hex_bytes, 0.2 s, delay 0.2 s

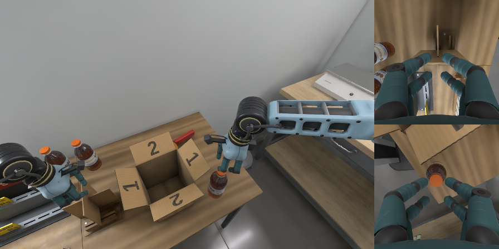R 124 491 273, -11 99 0, 6 0 100, 26, tips 18 -21 131, 19 21 131, -19 21 131, -19 -21 131. L -348 537 200, 12 99 10, 43 4 -90, 16, tips 19 16 131, 19 -16 131, -19 -16 131, -19 15 131. Base. Head 0 48. Camera 750, 0 74 67, 100 0 0

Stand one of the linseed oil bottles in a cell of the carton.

803804802800800800C428008008008008008008008008008008008007CD7FB92A800800800DB0800800800800800800800800800800800800800800800800800
